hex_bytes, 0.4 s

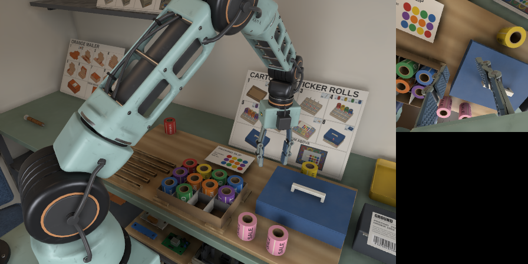R 209 531 695, 0 100 0, 100 0 9, 60. Base. Camera 664, -1 53 85, 100 3 0

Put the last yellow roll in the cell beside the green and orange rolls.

8B0C7F8457FE7FE85F901800800800
